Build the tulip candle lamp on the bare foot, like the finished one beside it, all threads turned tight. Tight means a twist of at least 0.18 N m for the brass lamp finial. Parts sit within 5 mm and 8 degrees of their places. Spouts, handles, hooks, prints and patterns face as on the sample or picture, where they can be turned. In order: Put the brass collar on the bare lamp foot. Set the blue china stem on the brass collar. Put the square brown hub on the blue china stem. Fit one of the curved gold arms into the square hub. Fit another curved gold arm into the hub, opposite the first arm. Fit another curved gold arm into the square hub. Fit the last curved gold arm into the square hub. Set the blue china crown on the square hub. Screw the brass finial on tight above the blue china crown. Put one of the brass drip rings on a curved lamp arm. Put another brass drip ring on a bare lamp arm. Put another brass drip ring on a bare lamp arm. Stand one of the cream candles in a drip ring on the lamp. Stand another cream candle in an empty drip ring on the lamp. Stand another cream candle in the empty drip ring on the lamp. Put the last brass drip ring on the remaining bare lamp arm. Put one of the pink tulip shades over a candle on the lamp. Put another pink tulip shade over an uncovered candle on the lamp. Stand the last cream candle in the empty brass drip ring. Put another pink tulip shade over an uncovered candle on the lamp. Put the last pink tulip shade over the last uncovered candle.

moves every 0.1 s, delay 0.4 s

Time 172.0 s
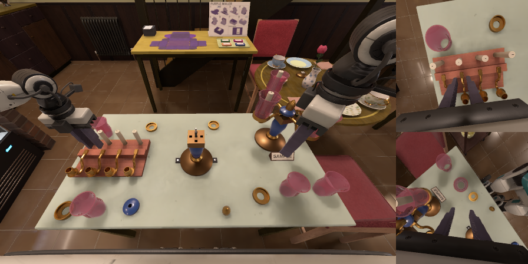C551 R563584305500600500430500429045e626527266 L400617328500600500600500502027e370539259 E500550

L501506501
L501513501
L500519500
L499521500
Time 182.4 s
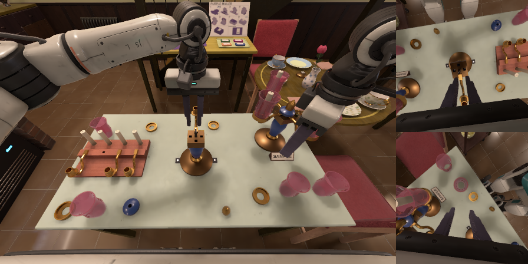C551 R563584305500600500430500429045e626527266 L495585331500600501400500499022e427528301 E500550

L455527498
L456528498
L457529499
L457529499
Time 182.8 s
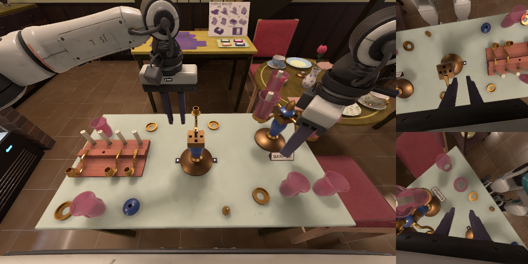C551 R563584305500600500430500429045e626527266 L483584330500600501400500499027e413529297 E500550

L458529499
L458529499
L459529498
L465525498
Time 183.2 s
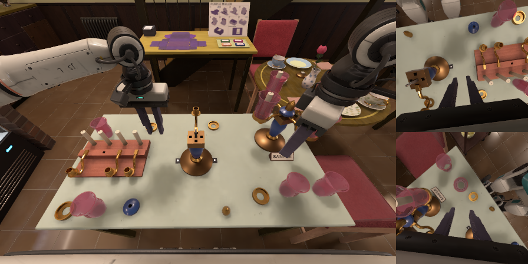C551 R563585305500600500430500429045e626527266 L461598329500600500400500499027e397536290 E500550

L473521499
L485516500
L494512500
L499507500
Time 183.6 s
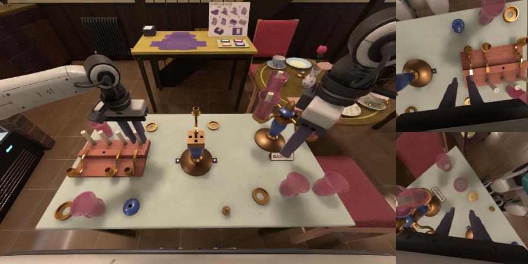C551 R563585305500600500430500429045e626527266 L443610329500600500400500499027e385541280 E500550

L500503500
hold
hold
hold
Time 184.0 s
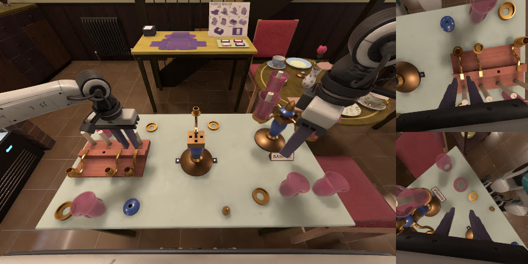C551 R563585305500600500430500429045e626527266 L435618328500600500400500499027e382544276 E500550

L501506500
L501513501
L500519501
L500521500
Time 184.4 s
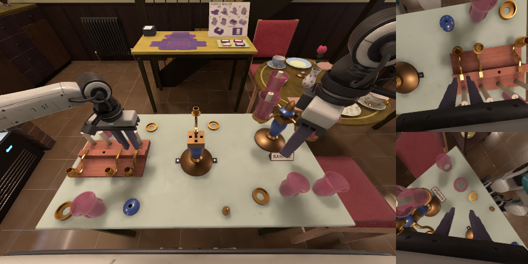C551 R563585305500600500430500429045e626527266 L435619328500600500400500499027e382544276 E500550

L500517499
L500511500500500500500
L500505501
L500502500
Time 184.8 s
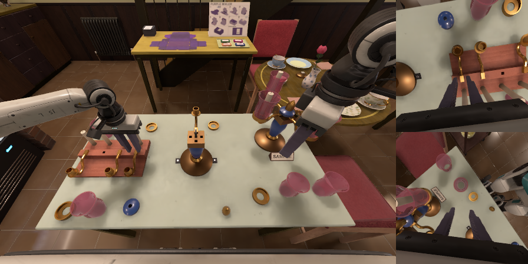C551 R563585305500600500430500429045e626527266 L435625329500600500400500499027e382546276 E500550

hold
L500500500500500500473
L500500500
hold
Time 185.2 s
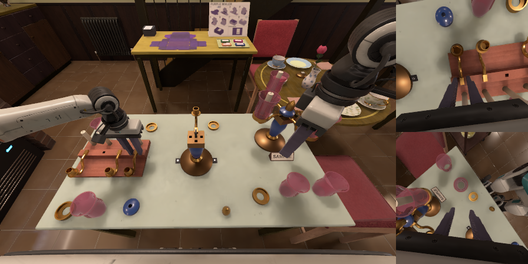C551 R563585305500600500430500429045e626527266 L435629329500600500400500499027e383548276 E500550

hold
hold
hold
hold
hold
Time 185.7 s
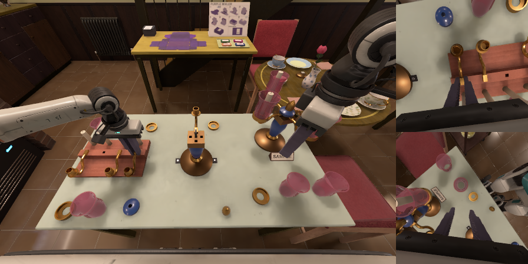C551 R563585305500600500430500429045e626527266 L435629329500600500400500499013e383548276 E500550

L500491500
L500481500
L502474500
L507470499
L520468496e507486510
L534468494
L541468493
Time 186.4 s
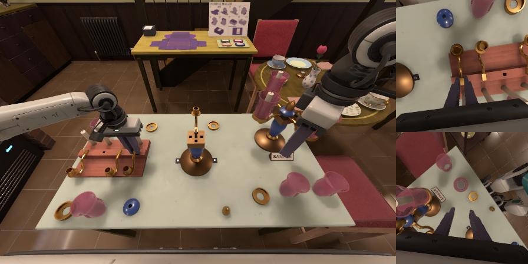C551 R563585305500600500430500429045e626527266 L435625329500600500400500499013e382547276 E500550

L543467493
L543468493
L544468494
L544468493
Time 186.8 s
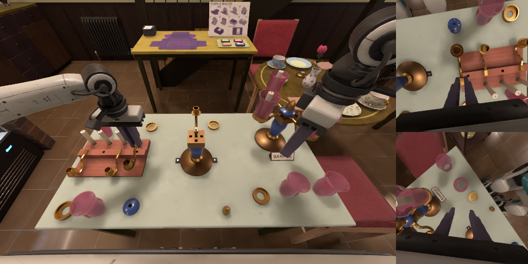C551 R563584305500600500430500429045e626527266 L443611327500600500400500499013e385541280 E500550

L544468493
L544470492
L545472493
L544479493
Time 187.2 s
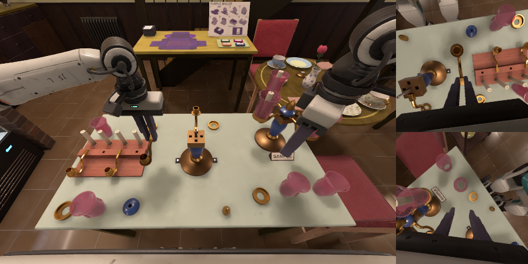C551 R563584305500600500430500429045e626527266 L462597324500600500400500499013e396535289 E500550

L541487493e536487510
L534501495
L526512496
L514516497
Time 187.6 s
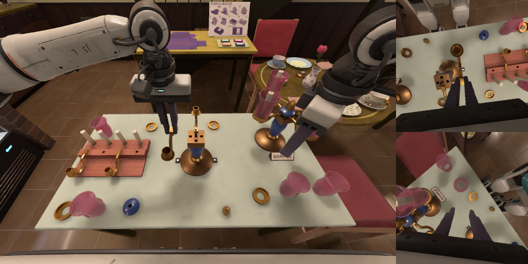C551 R563584305500600500430500429045e626527266 L482584321500600500400500499013e412529297 E500550

L505514499
L501509500
hold
hold
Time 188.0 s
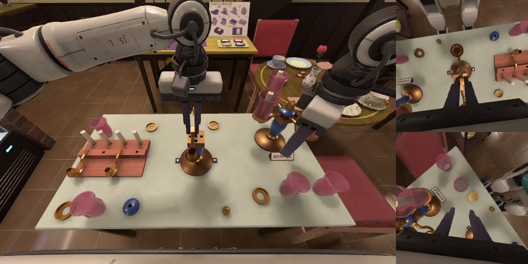C551 R563584305500600500430500429045e626527266 L497583319499600500400499499013e425527301 E500550

L499500500
hold
hold
hold
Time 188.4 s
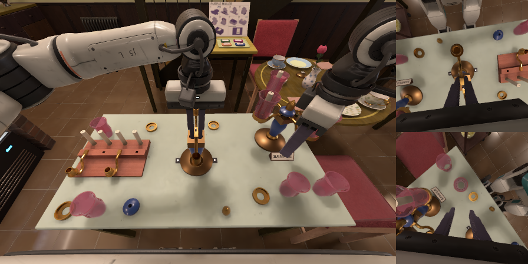C551 R563584305500600500430500429045e626527266 L498587318500600500400500499013e426529301 E500550

L500502501498500500500
L500504501497500500500
L500505501496500500500
L500505500
L500505500
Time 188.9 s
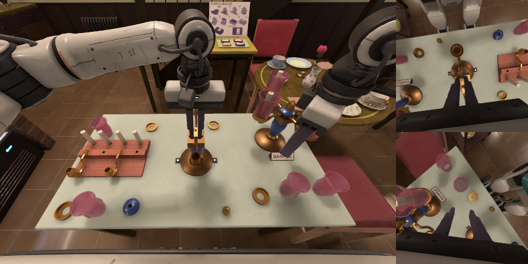C551 R563584305500600500430500429045e626527266 L498587318500600500400500499013e425529301 E500550

L500506500
L500506500
L500505500
L500505500
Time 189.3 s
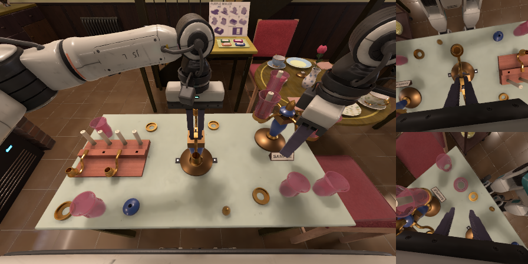C551 R563584305500600500430500429045e626527266 L498589319500600496400500499013e426530301 E500550

L500506500
L500506500
L500505500
L500505500500500500510
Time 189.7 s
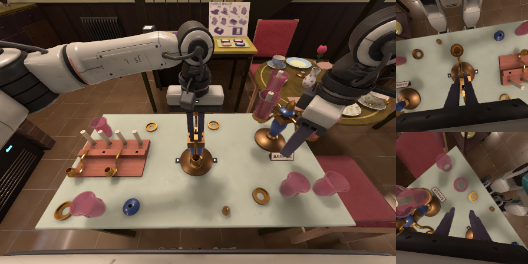C551 R563584305500600500430500429045e626527266 L498592319500600496400500499013e426532301 E500550

L500504500
hold
hold
hold
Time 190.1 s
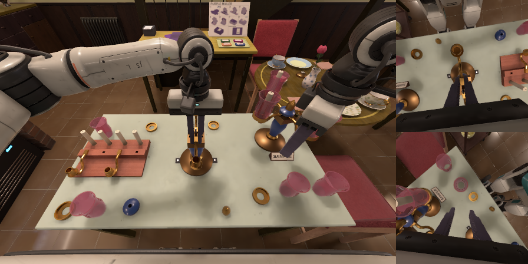C551 R563584305500600500430500429045e626527266 L498595319500600496400500499013e426533301 E500550

hold
hold
L500491500
L499480500
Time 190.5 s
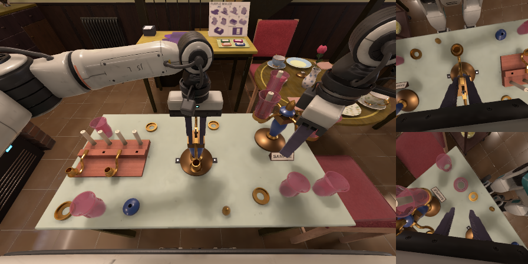C551 R563584305500600500430500429045e626527266 L498596319500600496400500499023e426534301 E500550

L494468501
L487464502500500500504
L478472503
L469487503501500500500
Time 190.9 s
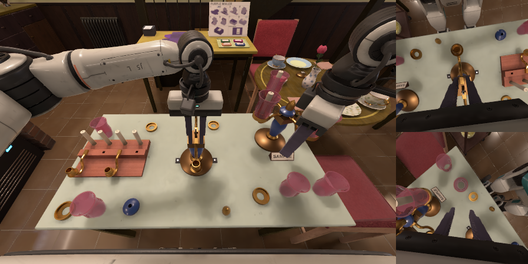C551 R563584305500600500430500429045e626527266 L498594319500600496400500499023e426533301 E500550

L459502505
L452513506
L450521506
L451524506500500501500
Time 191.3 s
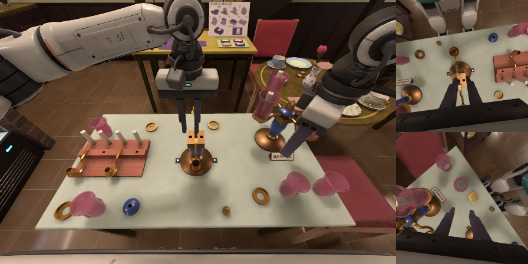C551 R563584305500600500430500429045e626527266 L492581320500600496400500499027e422527300 E500550

L452525505501500501500
L452525505
L452525506
L453526506
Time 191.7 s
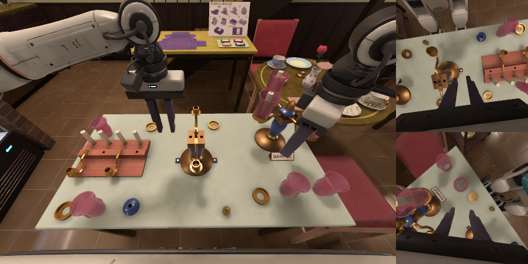C551 R563584305500600500430500429045e626527266 L473585322501600497400501499027e405530294 E500550

L453526506501500500500
L453526506e476505475
L453526506
L454525506501500501500
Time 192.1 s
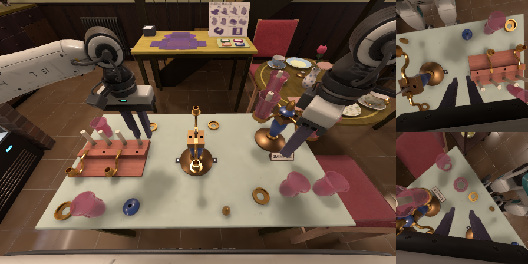C551 R563584305500600500430500429045e626527266 L454595324500600498400500499027e390536284 E500550

L460522505
L469519504
L483515502
L494512500
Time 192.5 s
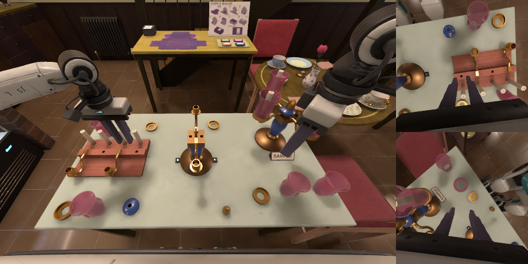C551 R563584305500600500430500429045e626527266 L431607327501600499400501499027e379539273 E500550

L499507500
L500503500
hold
hold
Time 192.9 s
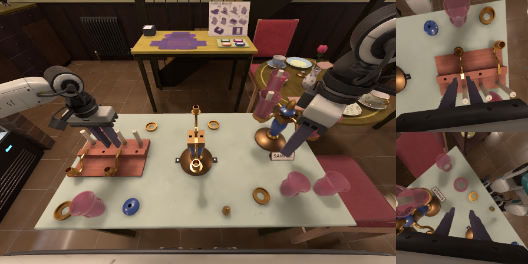C551 R563584305500600500430500429045e626527266 L418616328500600499400500499027e375541267 E500550

L500507500
L500514500
L500519501
L501520501
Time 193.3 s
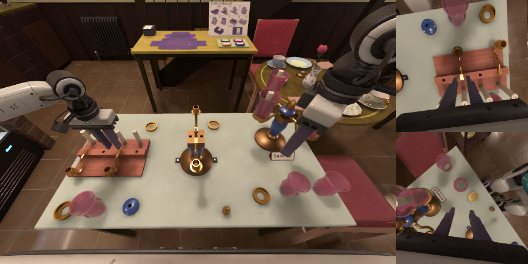C551 R563584305500600500430500429045e626527266 L417618328500600499400500499027e375542267 E500550

L501517500
L500511500
L499505500
hold
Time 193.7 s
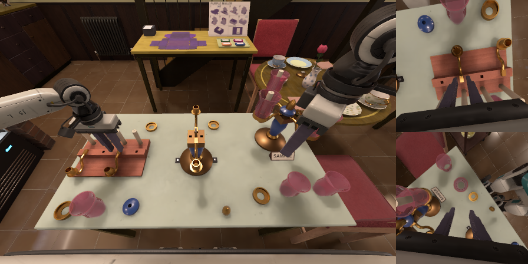C551 R563584305500600500430500429045e626527266 L418624328500600499400500499027e376544268 E500550

hold
L500500500501500500473
hold
hold
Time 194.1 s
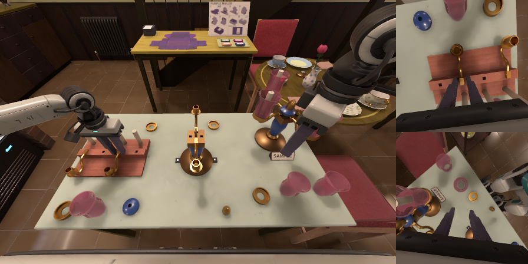C551 R563584305500600500430500429045e626527266 L418628328500600499400500499027e376546268 E500550

hold
hold
hold
hold
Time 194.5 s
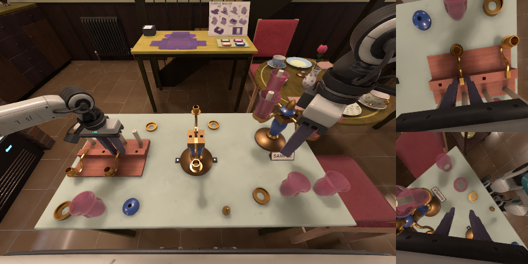C551 R563584305500600500430500429045e626527266 L418628328500600500400500499015e376546268 E500550

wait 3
L500492500
L500482500499499500500
L502473500500496500500
L506469500500492500500
L520468499500488500500
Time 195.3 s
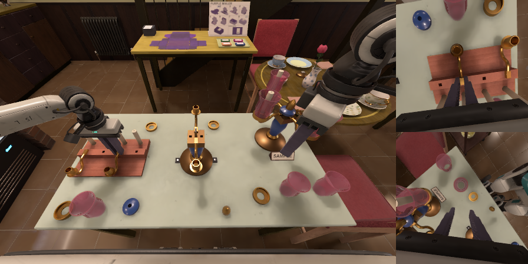C551 R563584305500600500430500429045e626527266 L418628328500600500400500499013e376546268 E500550

L533468498499484500500
L538467499499482500500e514487520
L539467498500482500500
L539468498500482500500
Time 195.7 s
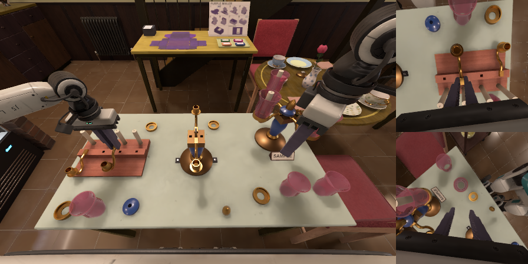C551 R563584305500600500430500429045e626527266 L420616328500600500401500490013e375543267 E500550

L539469498500481499500
L540468499499481499500
L540467498499483499500
L541467498500484500500
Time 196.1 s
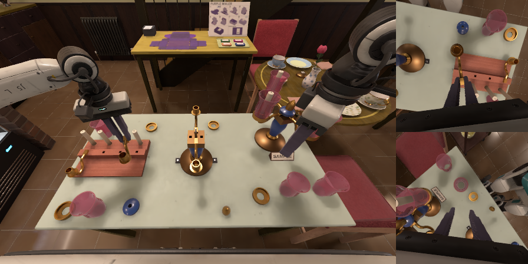C551 R563584305500600500430500429045e626527266 L436602328499600500407499464013e381538275 E500550

L542468498500484500500
L544469498500483500500
L545471498500483499500e534480517
L543476499500482499500e533472512
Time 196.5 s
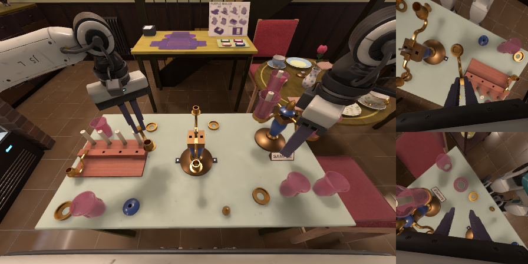C551 R563584305500600500430500429045e626527266 L453588327500600500420500441013e390533285 E500550

L540481499500481499500e532474509
L537487499500481499500
L534492498500482500500
L531499498500483500500
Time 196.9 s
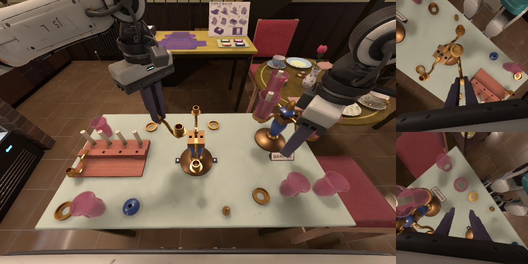C551 R563584305500600500430500429045e626527266 L473575326500600500437500422013e405525293 E500550

L531505499501484499500
L533513499501483499500
L534520499500483500500
L524527499500483500500
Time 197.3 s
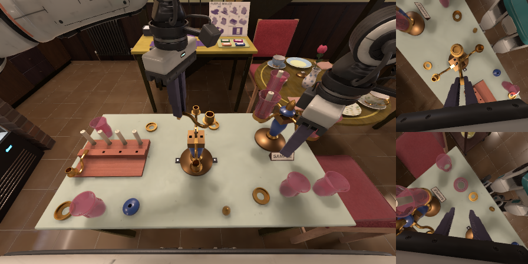C551 R563584305500600500430500429045e626527266 L488570325499600499461499408013e419517297 E500550

L511531499500484499500
L503525500500489498500
L500517500500494499500
L500508500
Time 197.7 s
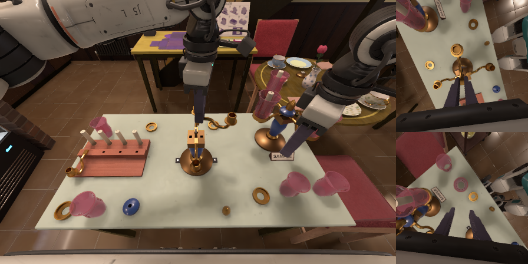C551 R563584305500600500430500429045e626527266 L502577325499600500486499401013e431518300 E500550

L500503500
hold
L500500500
hold
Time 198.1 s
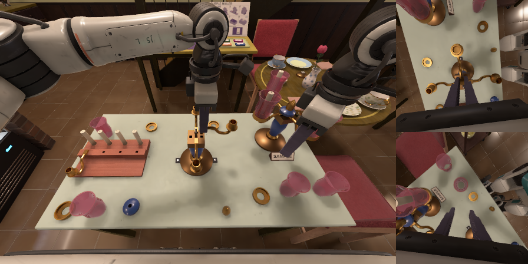C551 R563584305500600500430500429045e626527266 L504587325500600500501500400013e433523301 E500550

hold
L500501500
L500503499
L501505499
L500505499500499499500
L500505500
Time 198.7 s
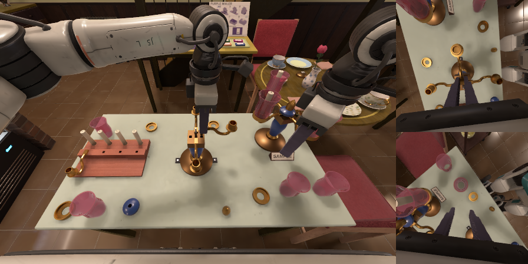C551 R563584305500600500430500429045e626527266 L504587325500600500501500400013e433523301 E500550

L500505500
L501506500
L501506500
L500505500
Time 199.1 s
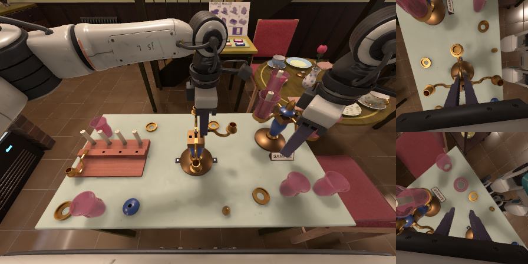C551 R563584305500600500430500429045e626527266 L504589325501600500501500400013e432524301 E500550

L500505500
L500505500
L500505500
L500505499
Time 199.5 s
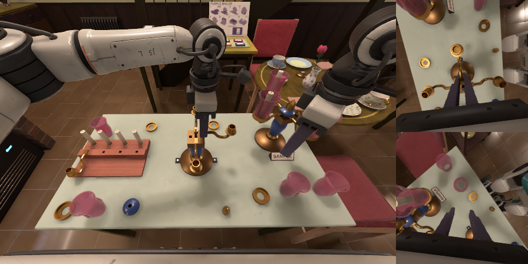C551 R563584305500600500430500429045e626527266 L504592325501600500501500400013e432526301 E500550

L500506500500500500510
L500504500500500500509
L500501500
hold
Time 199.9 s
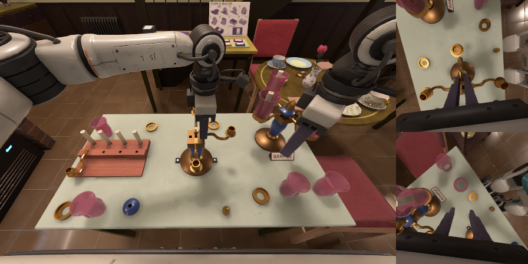C551 R563584305500600500430500429045e626527266 L504594325501600500501500400013e432527302 E500550

hold
hold
hold
hold
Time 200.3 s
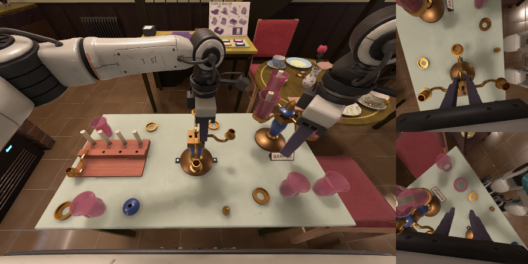C551 R563584305500600500430500429045e626527266 L504595325501600500501500400023e432528302 E500550

L500491500500499500500
L499480500500497500500
L495468500500492500500
L490463500500487501505
L485472501500486501500
L481485501500486500500
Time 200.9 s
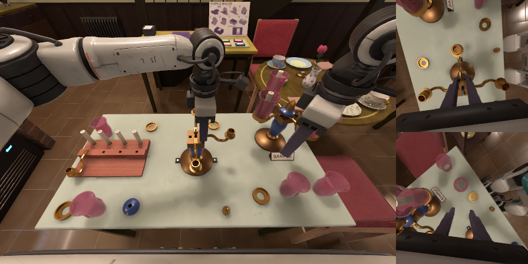C551 R563584305500600500430500429045e626527266 L504594325501600499502499400022e432527302 E500550

L473495501500484500500
L466502501500483500500
L458508501500483500500
L452512501500484500500e457503486
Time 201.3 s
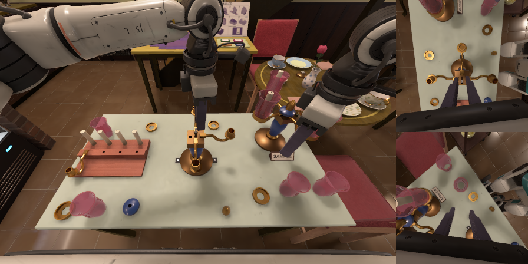C551 R563584305500600500430500429045e626527266 L500581325500600500518500402022e429520300 E500550

L449514501499485500500
L448515502499487501500
L449516502500488501500
L449517501500488501500
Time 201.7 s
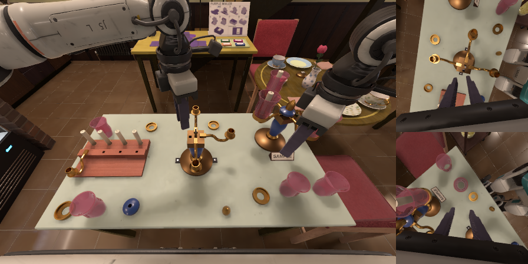C551 R563584305500600500430500429045e626527266 L486581325501600501542500409027e416520297 E500550

L449517501499486500500
L449517502500484500500
L450518502500483501500
L449517502500483501500
